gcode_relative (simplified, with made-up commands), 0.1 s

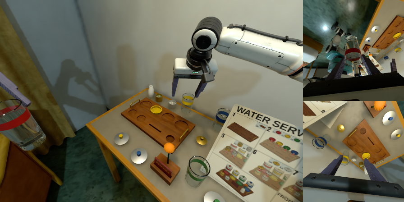R 552 -266 245, 35 -11 -93, 31 95 1, 87. L 443 248 353, -36 -52 -78, 82 -57 -1, 67. Base. Head -14 38. Camera 154 -21 549, 77 -19 -61, -24 -97 0

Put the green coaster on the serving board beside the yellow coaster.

T1 G91 G1 X-14.4 Y-7.2 Z15.9 A-0.2 B0.0 C-0.6 S86.7
T2 G91 G1 X0.0 Y0.0 Z0.0 A0.0 B0.0 C0.0 S56.6
